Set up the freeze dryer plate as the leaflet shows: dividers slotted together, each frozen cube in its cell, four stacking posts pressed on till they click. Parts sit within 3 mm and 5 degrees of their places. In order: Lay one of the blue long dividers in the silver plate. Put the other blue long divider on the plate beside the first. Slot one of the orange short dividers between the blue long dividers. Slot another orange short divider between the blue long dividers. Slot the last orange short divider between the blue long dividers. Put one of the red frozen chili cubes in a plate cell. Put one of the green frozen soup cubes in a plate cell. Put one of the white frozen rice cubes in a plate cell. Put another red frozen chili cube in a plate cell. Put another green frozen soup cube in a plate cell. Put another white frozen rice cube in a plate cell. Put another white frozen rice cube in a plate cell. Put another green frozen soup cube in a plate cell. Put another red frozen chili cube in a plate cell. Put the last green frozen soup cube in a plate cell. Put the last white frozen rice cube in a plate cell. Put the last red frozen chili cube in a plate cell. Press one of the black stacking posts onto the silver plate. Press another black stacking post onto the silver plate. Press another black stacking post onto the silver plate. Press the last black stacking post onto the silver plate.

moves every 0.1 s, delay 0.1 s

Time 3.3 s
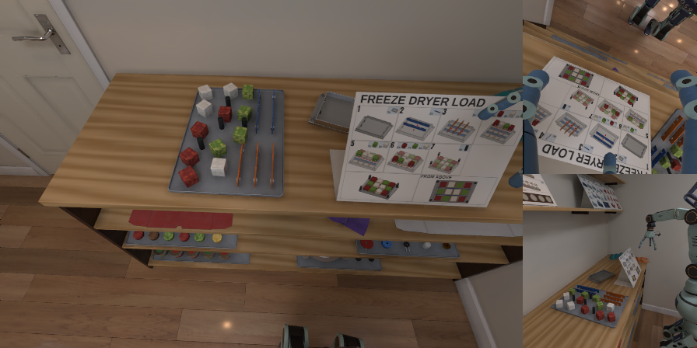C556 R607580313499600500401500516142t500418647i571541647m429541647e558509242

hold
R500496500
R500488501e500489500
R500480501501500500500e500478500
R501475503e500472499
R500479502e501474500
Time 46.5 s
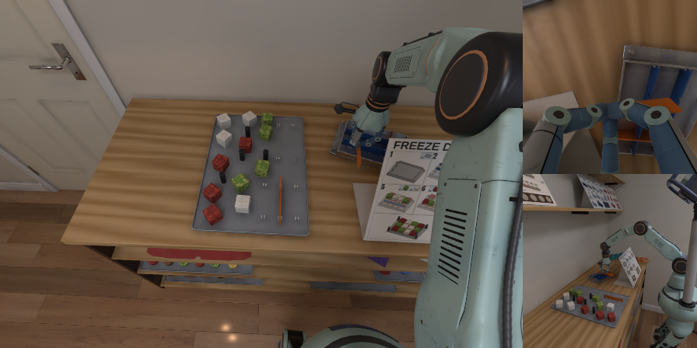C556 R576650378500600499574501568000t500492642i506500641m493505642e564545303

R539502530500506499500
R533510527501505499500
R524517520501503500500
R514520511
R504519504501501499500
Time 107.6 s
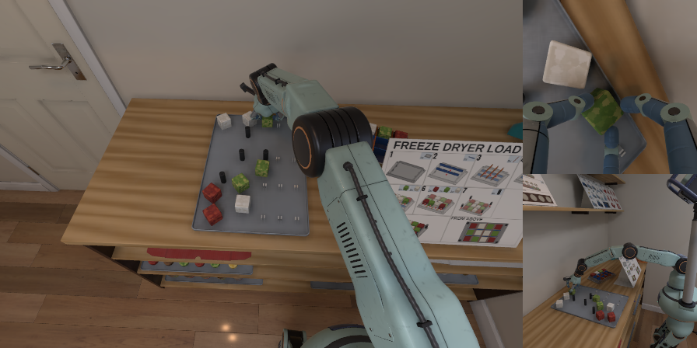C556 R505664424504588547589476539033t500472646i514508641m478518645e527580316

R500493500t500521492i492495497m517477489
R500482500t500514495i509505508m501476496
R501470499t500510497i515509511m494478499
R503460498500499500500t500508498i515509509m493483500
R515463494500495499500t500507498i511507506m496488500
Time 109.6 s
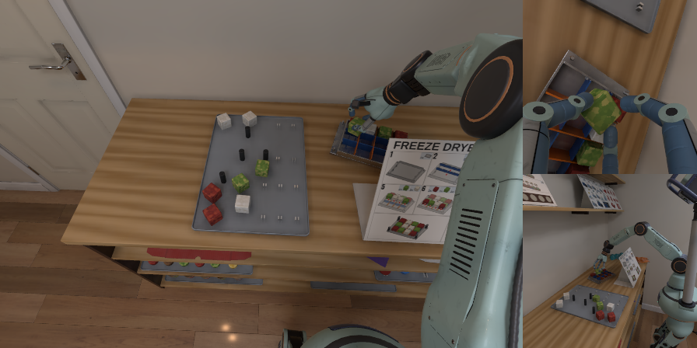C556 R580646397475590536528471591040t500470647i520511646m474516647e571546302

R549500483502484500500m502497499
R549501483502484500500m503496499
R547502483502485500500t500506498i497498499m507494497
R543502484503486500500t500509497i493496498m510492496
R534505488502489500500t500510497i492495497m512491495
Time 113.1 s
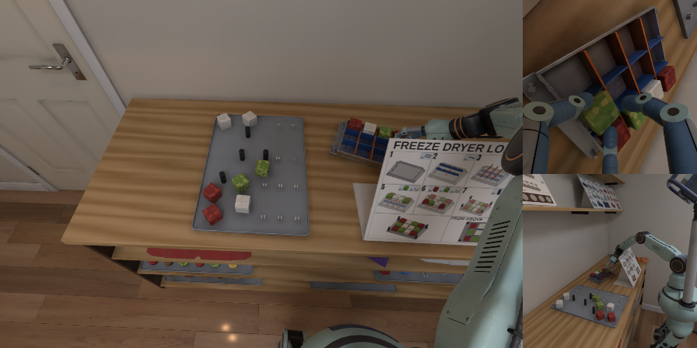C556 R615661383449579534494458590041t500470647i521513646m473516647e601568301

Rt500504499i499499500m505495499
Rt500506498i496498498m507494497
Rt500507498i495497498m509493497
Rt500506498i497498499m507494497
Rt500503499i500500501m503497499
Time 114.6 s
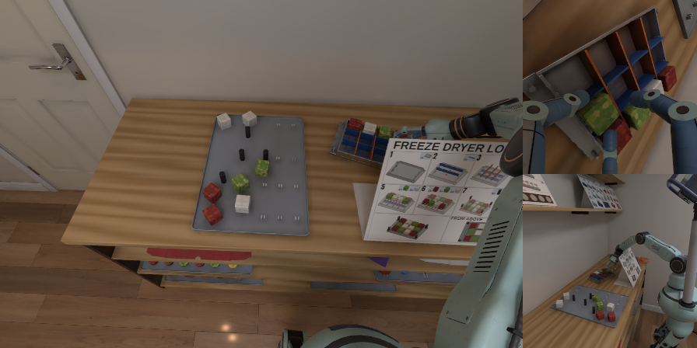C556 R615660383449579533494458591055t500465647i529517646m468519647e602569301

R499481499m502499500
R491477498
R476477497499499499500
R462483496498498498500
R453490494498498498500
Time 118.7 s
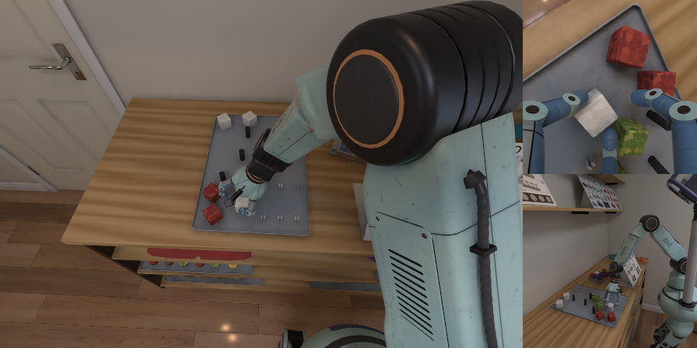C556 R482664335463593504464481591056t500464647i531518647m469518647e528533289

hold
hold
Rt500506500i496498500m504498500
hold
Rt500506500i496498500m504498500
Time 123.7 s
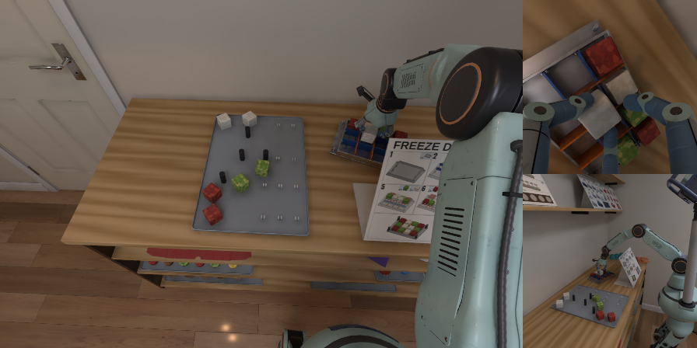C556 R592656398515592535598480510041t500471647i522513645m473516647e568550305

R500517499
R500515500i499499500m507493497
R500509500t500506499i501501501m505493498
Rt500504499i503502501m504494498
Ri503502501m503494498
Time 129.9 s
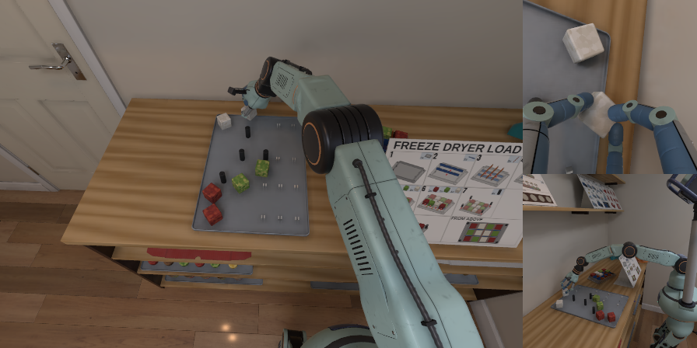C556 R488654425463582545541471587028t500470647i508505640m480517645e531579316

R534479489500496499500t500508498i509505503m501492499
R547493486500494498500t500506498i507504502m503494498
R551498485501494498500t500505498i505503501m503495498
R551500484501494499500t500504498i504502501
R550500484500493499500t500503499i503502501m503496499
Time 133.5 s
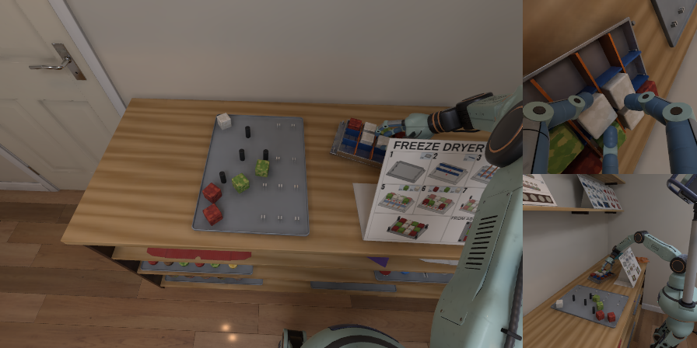C556 R601660389448578535496456590043t500470647i524514646m473516647e595566303

Rt500507498i495497499m508493497
hold
Rt500506498i499499499m506493497
Rt500505499i501501500m504493498
Rt500504499i503502501m503494499
Rt500502500i501501501m502497500
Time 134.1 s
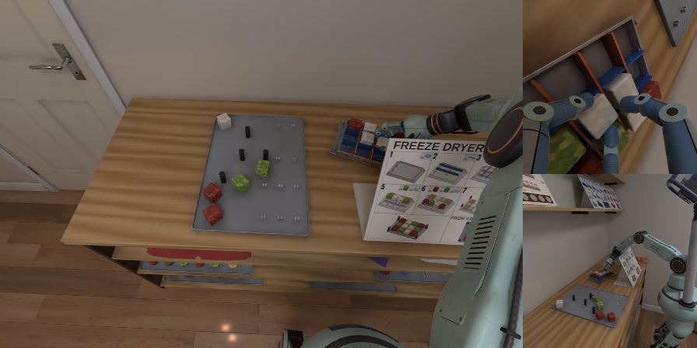C556 R601661389448578535496456590039t500471647i519511645m474517647e595567304

Rt500501500i499499500m501500500
Rt500498500i500500499m499501500
R500500500t500496499i502501499m497502499
Rt500494499i508504500m495502499
Ri508505501
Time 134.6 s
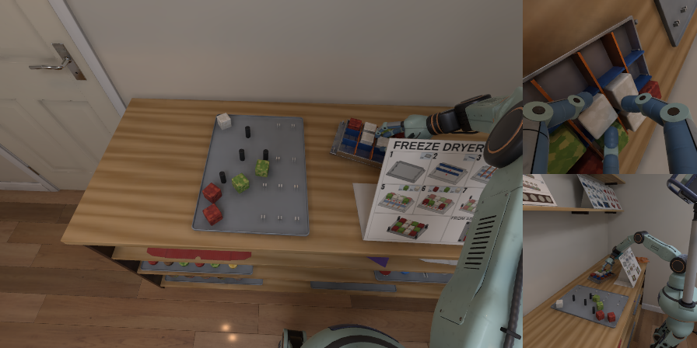C556 R601661389448578535496456590043t500469647i521512645m472518647e595567304

Rt500498500i507504502m497500500
Rm499499500
R500499500i503502501
R500496500m500498500
R500489500
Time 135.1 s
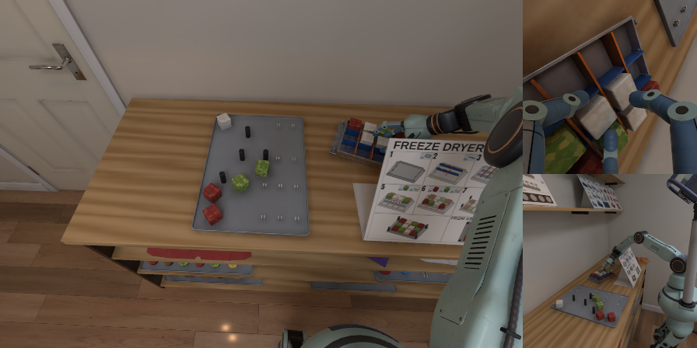C556 R601661389448578535496456590055t500465646i529517646m468519647e595566304

R499480499m502499500
R490477496500498498500
R474479492499494496500
R461486488499491495500
R452494486499490494500
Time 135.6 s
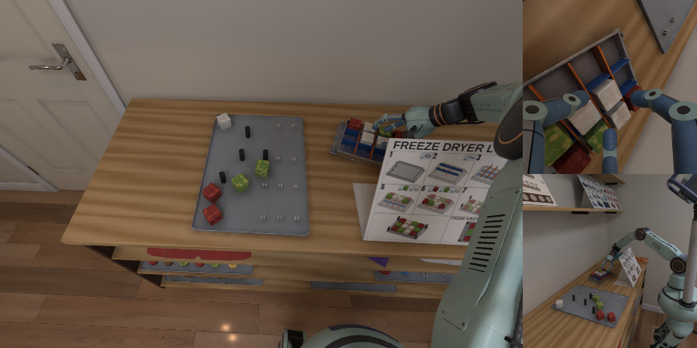C556 R596651388449579533491457590054t500465646i530518647m470518647e591557302

R450500485498489493500
R449501485498488493500
R449501484498488494500
R448501484498488495500
R449501485498488495500
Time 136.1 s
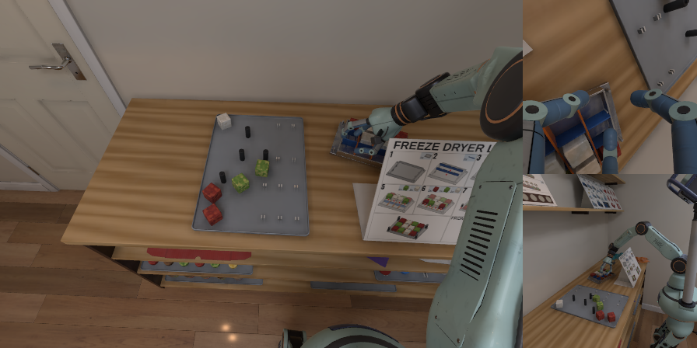C556 R569650379453586521467461586054t500465646i530518647m470518647e575544299

R449501484498487495500
R449500484497487496500
R450501485497488496500
R449501485498488496500
R448501484498487497500
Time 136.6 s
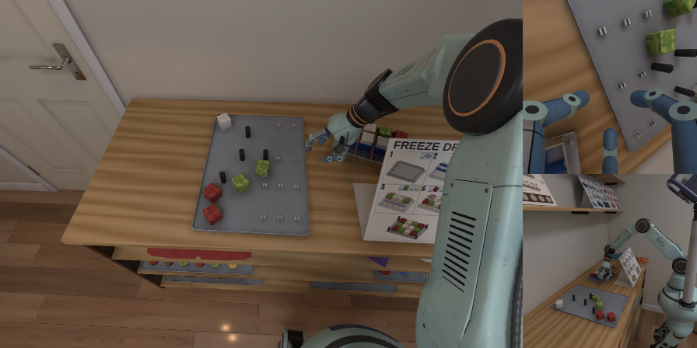C556 R541651370458591507445468577054t500465646i530518647m470518647e560539298

R449501484497487497500
R449501485497487497500
R448501485497487498500
R449501484497487498500
R450501484497488498500
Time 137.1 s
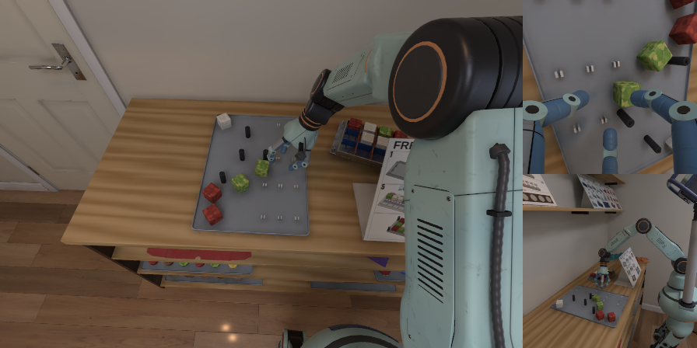C556 R513652361464593493426476562054t500465646i530518647m470518647e544538298

R449501485497488499500
R452502486497488500500
R455504486497488500500
R465508489497491500500
R480514494498495500500
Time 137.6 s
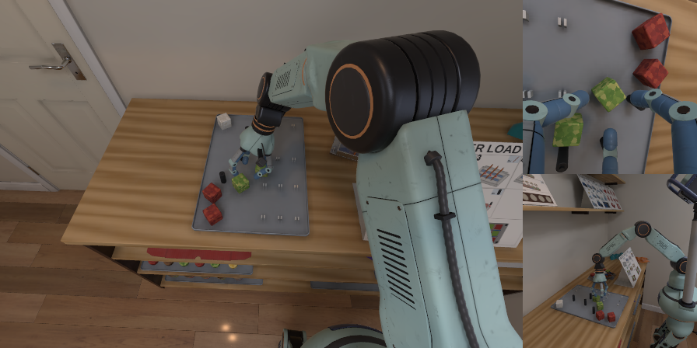C556 R486653352469593480413481544054t500465646i530518647m470518647e529543298

R492513498
R498506500
hold
hold
R500507500t500499500i501501500m498500500
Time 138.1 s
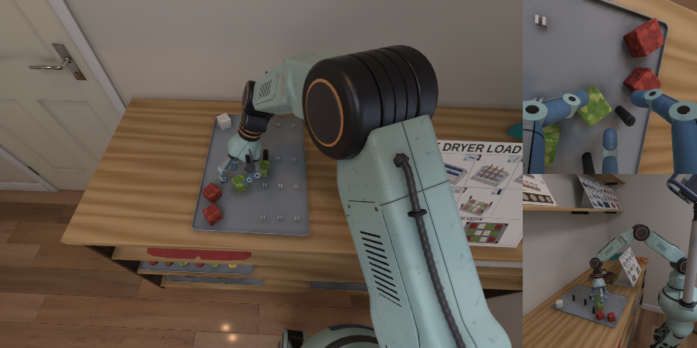C556 R480657351471593477411482541054t500465646i530518647m470518647e526547300

R500514500500501501500
R501515500
R501512500i501500500
R500508499
hold
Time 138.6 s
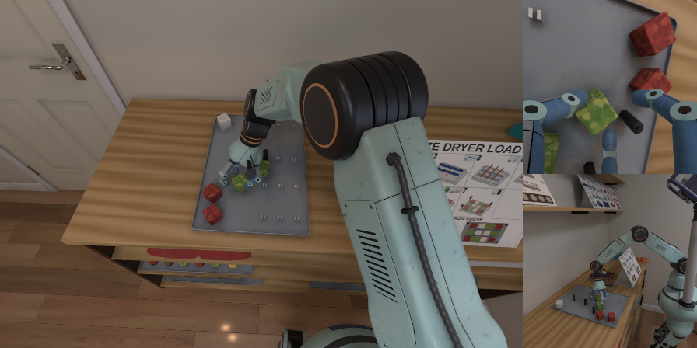C556 R481663351469593477411481542057t500464646i531518647m468518647e525550302

hold
hold
Rt500505500i496498500m505498500
hold
Ri496498500
Rt500504500i496498500m504498500
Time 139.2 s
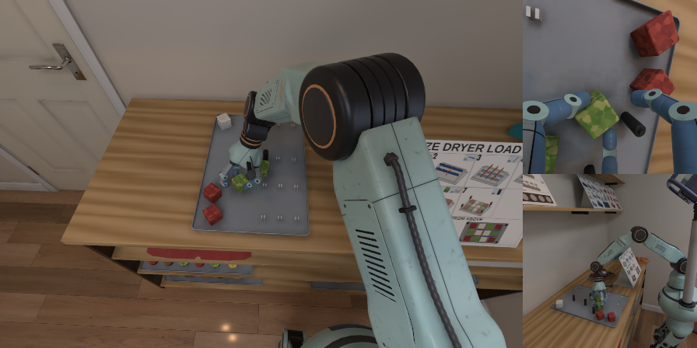C556 R480664350469593478411481542051t500467646i529517647m471517647e525550302

Rt500506498i493496497m508495497
Rt500519493i477487489m524486488
Rt500529485i466480478m536478476
Rt500527487i473484483m531478479
R500493500t500525489i489494494m520474485
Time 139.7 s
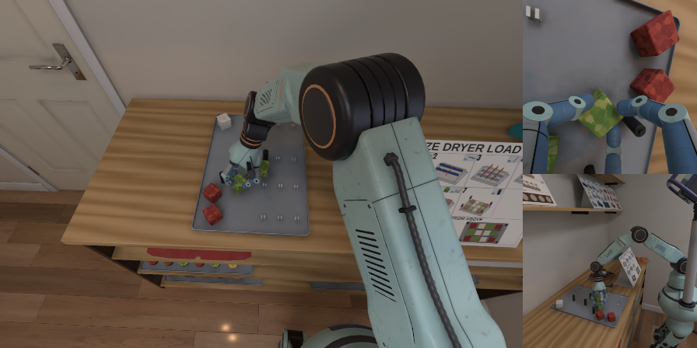C556 R480664350469593478411481542027t500472645i509505638m482520644e525550302

R500482500t500518494i508505509m502472495
R502470501500501500500t500513496i517510513m492474499
R504459502500502500500t501510497i517510512m491479501
R515463507501505499500t501510496i513508507m494486499
R532479516502509498500t501519492i498499499m511480492
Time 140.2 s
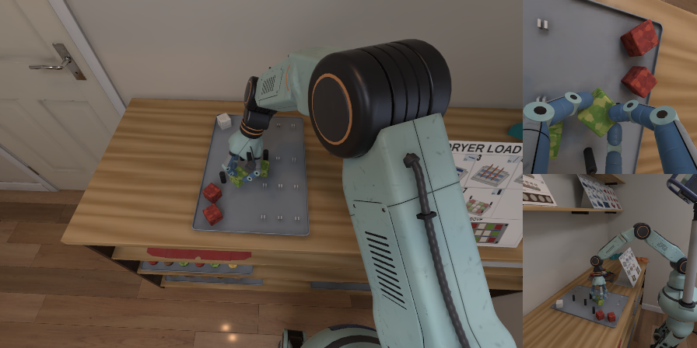C556 R481652351469593478412481543029t500470647i509505640m479516646e527543298

R544492522502513497500t501528486i482490487m529475480
R547498524502515498500t501522490i487492491m525478484
R547499524503515498500t501514494i501500500m516481490
R547499524503514498500t501510497i513507509m507481495
R547500524503514498500t501507498i516509510m503485497
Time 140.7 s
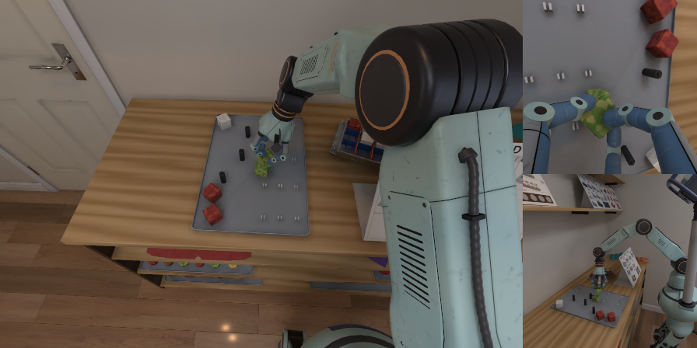C556 R503646362469594490424482562022t500473646i501501634m478519646e539539297

R548500524503515499500t500505498i513507506m502488498
R547500524503515499500t500505498i509505503m503492498
R547500524503515500500t500504499i507504502m504494498
R547500524503515500500t500504499m504496498
R546500523503515500500t500505499i502501501m506494498
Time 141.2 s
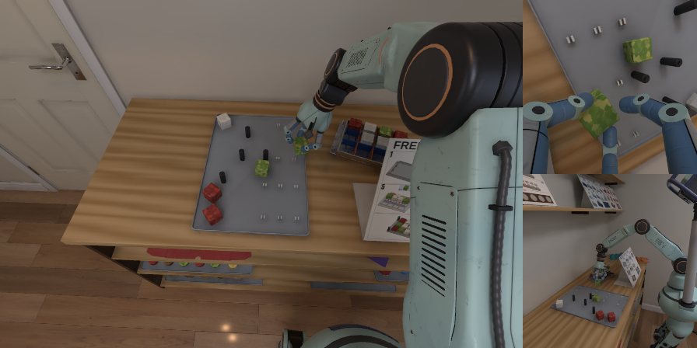C556 R530646376469595503444479580039t500470647i519511644m473516647e551540300

R546500523503514501500t500507498i498499499m508493497
R547500523503514501500t500509497i496498498m509491496
R547500524503515502500
R547500524504515502500t500507498i498499500m507491497
R545501522503514502500
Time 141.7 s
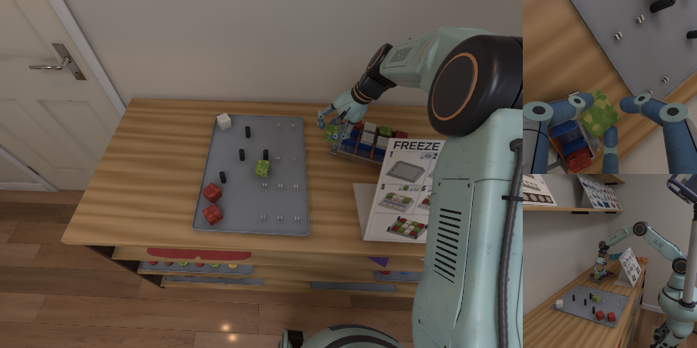C556 R555646390469594517468474591038t500471646i518510644m475516647e563546303

R541501521503513503500i501500501
R532505517503510502500t500506498i501501500m506492497
R520511510502506501500t500505498i503502500m504493498
R509511505501503500500t500505499i503502501m503494499
R503506502
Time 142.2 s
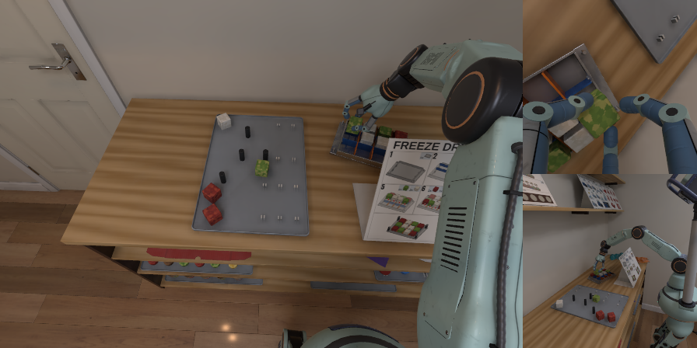C556 R575649400470591527489469594038t500470647i519511644m475516647e573554307

Rt500508498i498499500m508491497
Rt500509497i496497498m510490495
Rt500507498i497498499m508491497
Rt500506498i501501500m505493497
Rt500504499i504502502m503494499
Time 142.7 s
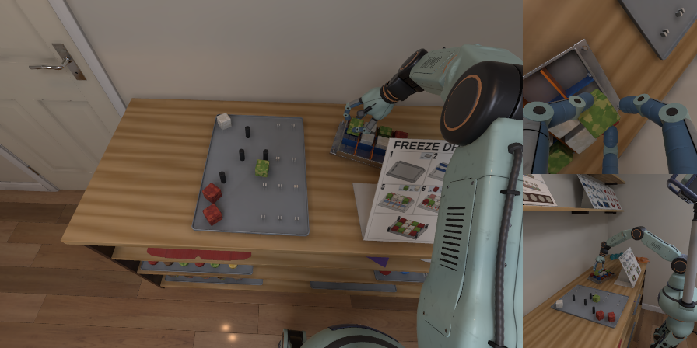C556 R576650400470591528490468594037t500470647i518510644m475516647e573555307

R500505500501500500500t500503499i505503502m502495499
R500514499502501500500m502496499
R500519499502501501500t500503499i503502501
R500518499t500504499i501501500m504496498
R500516500t500505498i498499499m507494497
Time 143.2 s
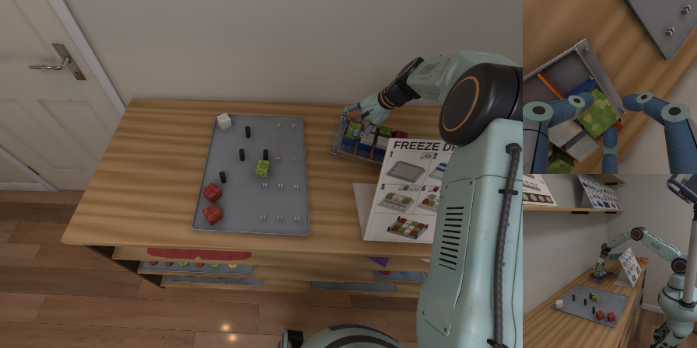C556 R576655400470591530490466594042t500470647i522513646m473516647e573556308

R500515500t500507498i496498498m508493497
R500512500t500508498i495497498m509492497
R500505500t500510497i494496498m511491496
Rt500509497
R500500500t500507498i499499500m508491497
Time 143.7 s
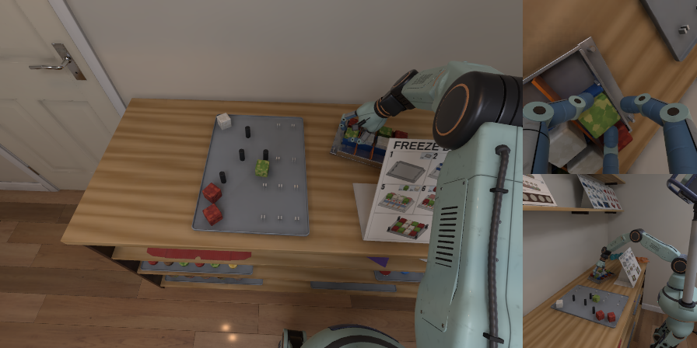C556 R576662400470591530491466594038t500471647i518511644m475517647e574560309

Rt500505498i503502501m504491498
Rt500504499i505503502m502492499
Rt500503499i505503502m501493499
Rt500503499i505503501m501495499
R501498499500501500500
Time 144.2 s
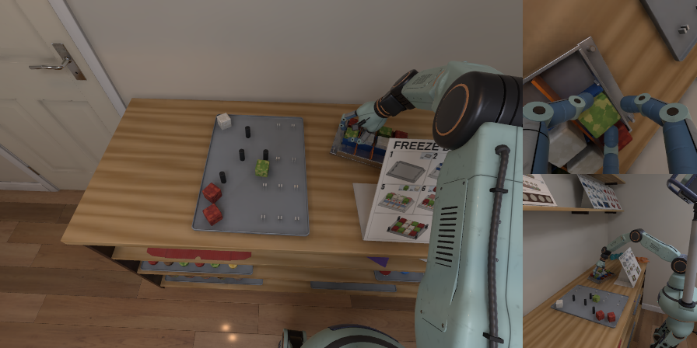C556 R576662400470591530491466594040t500470647i520511645m475517647e574560309

R501498499500502500500
R501499500500502500500t500505498i498499499m506493497
Rt500509497i493496498m511491495
R501502500500501500500t500512496i489494496m515489494
Rt500514496i489494496m516488493
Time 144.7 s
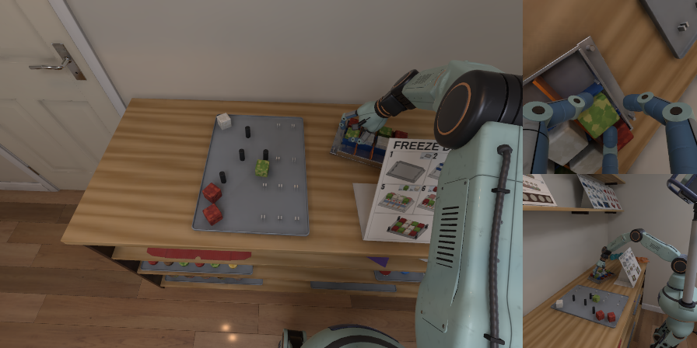C556 R576662400471591531493466594040t500470646i521512645m474516647e574559309

R500501500t500512496i494497497m513487494
Rt500509497i501501501m507487496
Rt500506498i506503503m503488497
Rt500505498i508504503m501490498
R500500499500501500500t500503499i508504503m500492499
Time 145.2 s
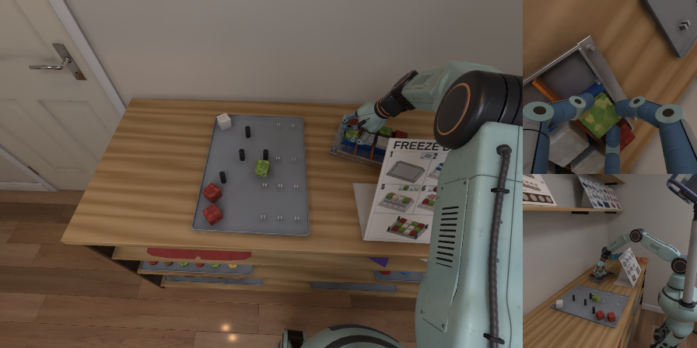C556 R576662400471591531493466594034t500471646i514508643m477518646e574560309

R500499499m501494499
R500499499499501500500t500504499i502501501m503492499
R500501500499502500500t500508498i496498499m509490497
R500502500t500509497i494497497m511489495
Ri495497498
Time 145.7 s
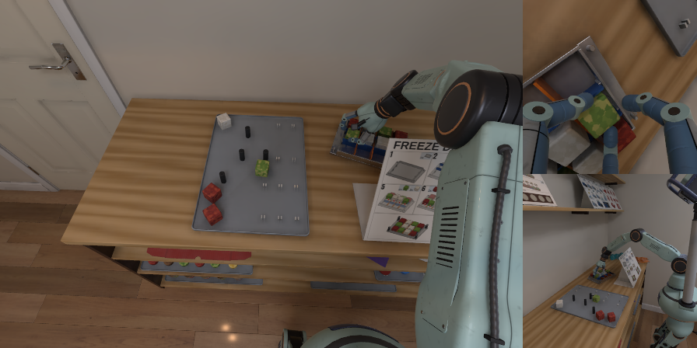C556 R576662400472591531496467594040t500471646i521512645m474516647e574559309

Rt500507498i499500500m507490497
Rt500505499i503502502m504491498
Rt500504499i505503502m503492498
Rt500503500i505503502m502494499
R499500500t500502499i504502501
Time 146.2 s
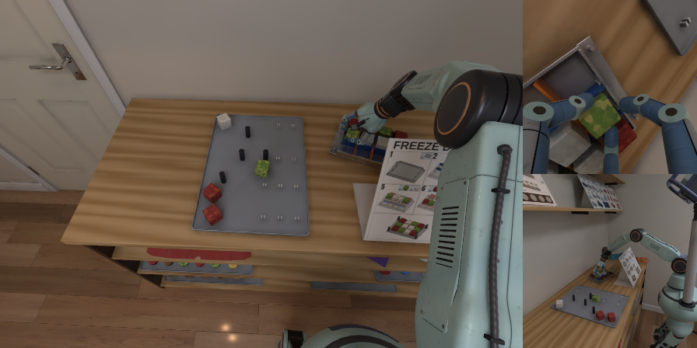C556 R576662400472591531496467594038t500471646i519511645m475517647e574559309

R499499500500499501500i503502501m502495499
Rt500502499
R499500501500499500500t500504499i500500499m504494498
R499501500t500507498i495497498m509491496
Rt500509497i492495497m512489495
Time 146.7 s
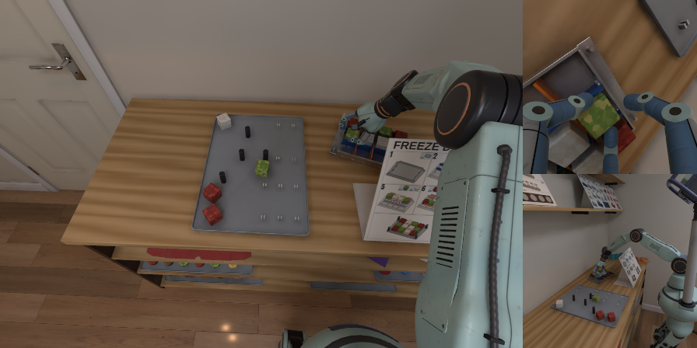C556 R576662400471591530495467594042t500470646i523513646m474517647e574559309

R500501500t500510497i491495497m513488495
Ri495497498m511488495
Rt500508498i499500500m508489496
Rt500506498i504502501m505490497
Rt500503499i502501501m503495499
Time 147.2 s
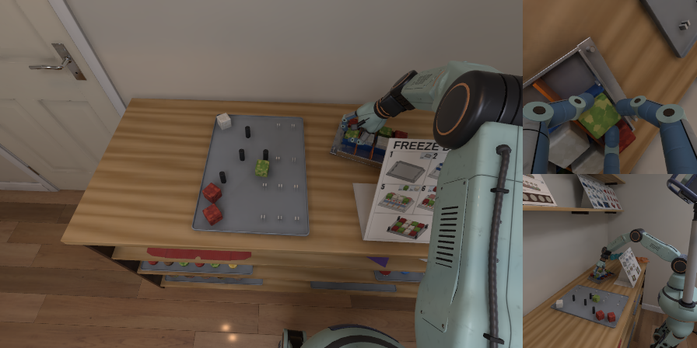C556 R576662400471591530495467594034t500471646i514508643m476517646e574560309

Rt500501500i499499500m501500500
Rt500498500i500500499m499501500
Rt500496500i502501500m497502500
Rt500493500i509506502m495501500
Rt500495500i511507503m494500500
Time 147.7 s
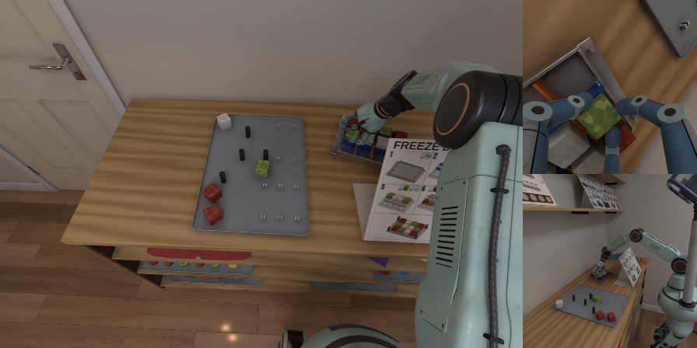C556 R576662400471591530495467594039t500469647i516509643m474519647e574560309

Rt500498500i511506502m495499499
Ri507504502m498498500
R500498500i505502501
R500496500m501499500
R500490500
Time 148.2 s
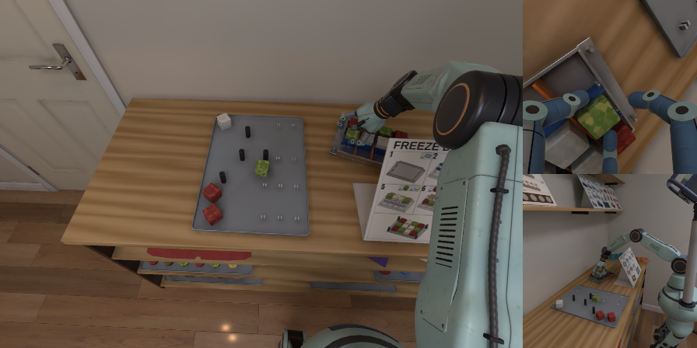C556 R576662400471591530495467594054t500465647i529517646m468519647e574559309

R500481500
R493476496500498499500m501499500
R482475491499494498500
R470481486498491497500
R460491481498488496500
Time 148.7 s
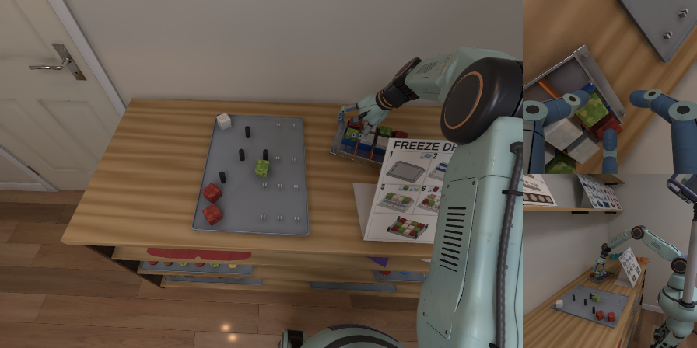C556 R572652398471591529490467594054t500465647i530517646m469518647e571552306

R455499478497486496500
R454501477497485496500
R455501478497485497500
R455501478496485497500
R455501478496485497500
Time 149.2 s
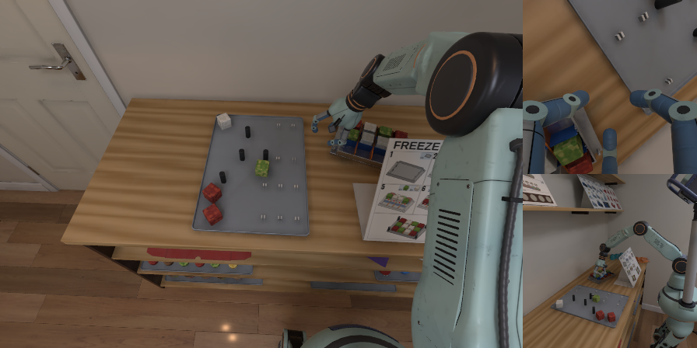C556 R548650386472594518464473589054t500465647i530517646m470517647e559544302

R454502478497485498500
R454501478497485498500
R454501477497485499500
R454501477497485499500
R455502478496485499500
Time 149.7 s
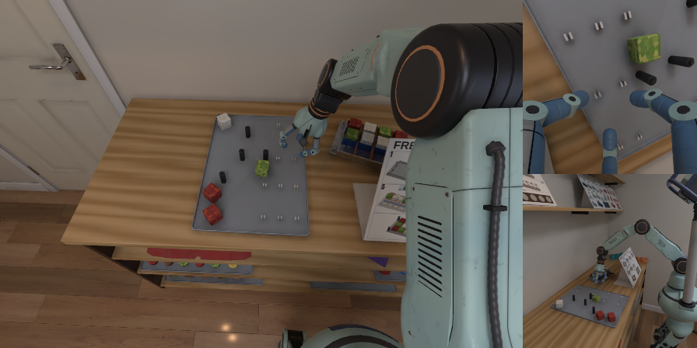C556 R523651373473596504439479577054t500465647i530517646m470517647e547540299

R455501478496485500500
R454501478497484501500
R455501478497485501500
R455502478496485501500
R454502477496485501500
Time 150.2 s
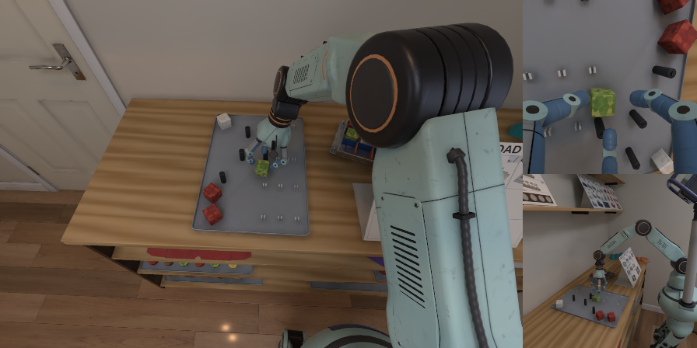C556 R498652361474596491419484557054t500465647i530517646m470517647e534540298

R455501478497485502500
R455501478497485503500
R455501478496486503500
R457502479496486503500
R460504480497487503500
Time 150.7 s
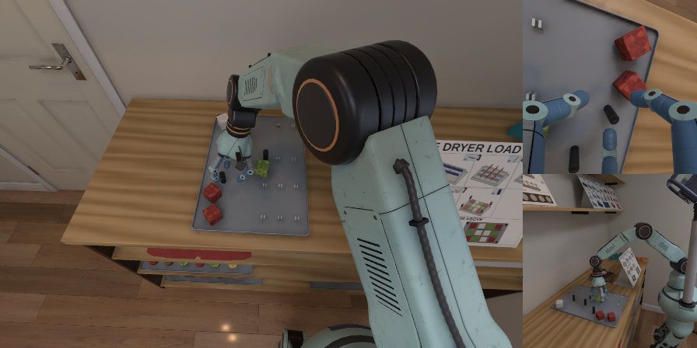C556 R473652348476594478407484533054t500465647i530517646m470517647e521545297

R470508485498491503500
R483514492499495502500
R493513497499498501500
hold
R500501500
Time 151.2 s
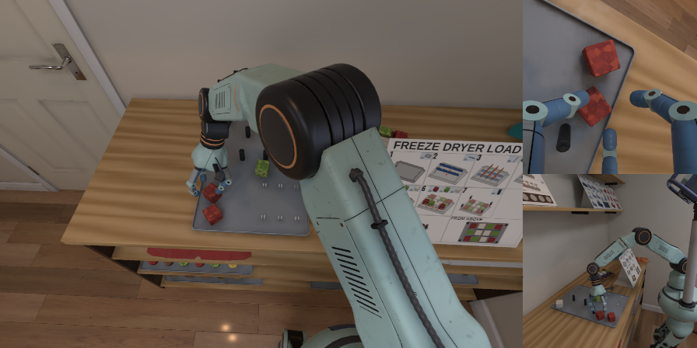C556 R460657341477593471404482519054t500465647i530517646m470517647e513551297

hold
hold
R500507501t500499500i502501500m499501500
R501514501501499500500
R501516501
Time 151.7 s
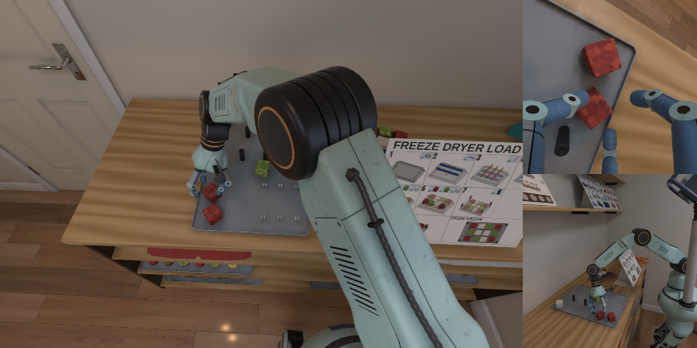C556 R460660341477593471404482519055t500464647i531517646m469518647e513552298

R500513501
R500508500500500501500
hold
hold
hold
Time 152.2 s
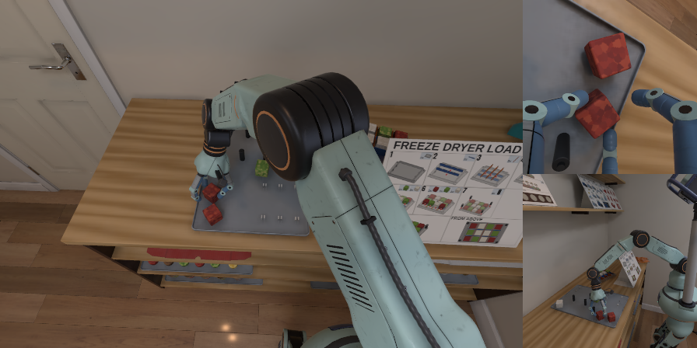C556 R460664341476593471404481518057t500464647i532518646m469518647e512555300

Rt500505500i496498500m505497500
hold
Rt500505500
Rt500504500i496498500m504498500
Rt500500499i496498500m501500500
Rt500512495i485492494m516490493
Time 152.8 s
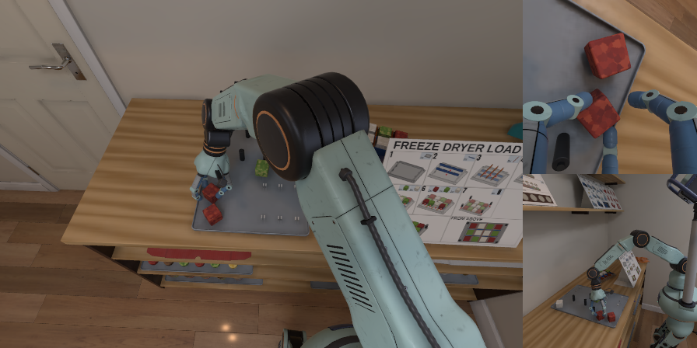C556 R460664341476593471404481518047t500469647i527516646m473516647e512555299

Rt500524490i473484485m530482483
Rt500529486i469482480m534478477
R500498500t500526488i482489488m526477482
R500488500t500522491i499499501m512473489
R501476500t500515495i513508511m497473497
